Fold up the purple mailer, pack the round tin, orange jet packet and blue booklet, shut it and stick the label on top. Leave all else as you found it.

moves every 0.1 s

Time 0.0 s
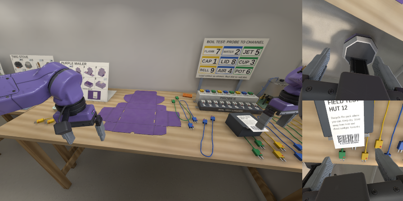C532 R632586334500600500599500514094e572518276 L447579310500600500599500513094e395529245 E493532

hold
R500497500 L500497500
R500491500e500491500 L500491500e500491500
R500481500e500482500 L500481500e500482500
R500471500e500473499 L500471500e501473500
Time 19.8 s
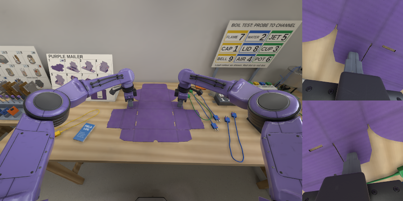C543 R549627371500600501521499598000e586554298 L470626372500600501520501402000e430555300 E500543

R490504468e518489490 L490504468
R490504467e518490490 L489504467
R491504471 L490504470
R492504476 L492504476
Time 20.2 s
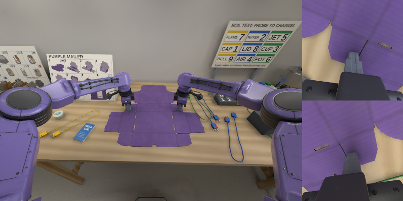C543 R546627363500600501521499598000e591550295 L467627363500600501520501402000e420550296 E500543

R495504484 L495504483
hold
R498504495
L499504498
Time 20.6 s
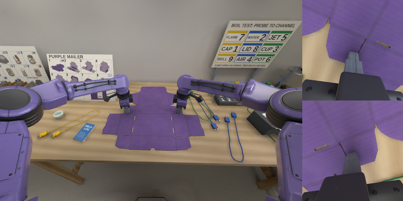C543 R545627359500600501521499598000e593549294 L466627359500600501520501402000e418549295 E500543

hold
hold
R499498499 L499498499
R501493500 L496493501
R511492504499500499500 L480492511499501502500
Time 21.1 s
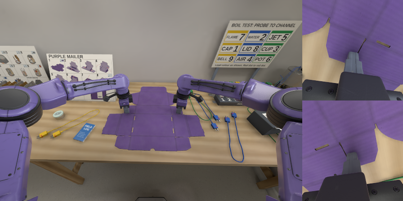C543 R545626358500600500521500598000e593548293 L465626359500600500520500402000e417548294 E500543

R524492508500501498500 L464494521500501503500
R534496512500501497500 L463500520500501504500
R537499513500501497500 L474506514
R529503510 L488509506
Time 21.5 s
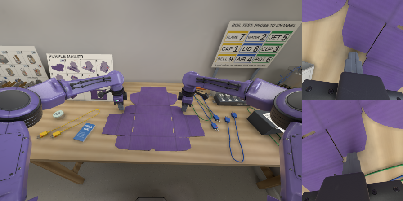C543 R554625362503600500522500598000e595548292 L456626364497600500519500402000e417550294 E500543

R519506506 L496510502
R510509502 L499508500
R504510500
R501508500e502506501
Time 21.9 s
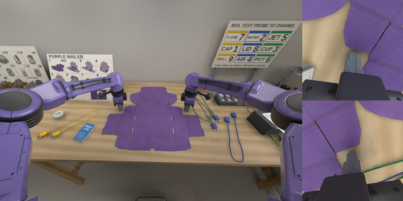C543 R558627363504600500522499598000e596550293 L455627365496600500519501402000e417551295 E500543

hold
hold
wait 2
R498502500 L501503500
R496501500 L503502500
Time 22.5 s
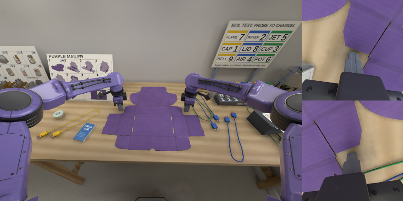C543 R558627363504600500522499598000e596550293 L455627365496600500519501402000e417550295 E500543

R492501500 L507501500
R488501500 L511501499
R489501500 L512501499
R492500500 L509500500
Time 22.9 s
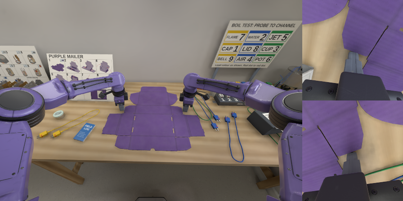C543 R556627363504600500522499598000e595550293 L457627365496600500519501402000e418550295 E500543

R495499500500501501500 L505499500500500499500
R495496500500501502500 L505496500500500497500
R495492500500500504500 L506492500500500495500e494502499
R494488500500500505500 L506488500500500494500
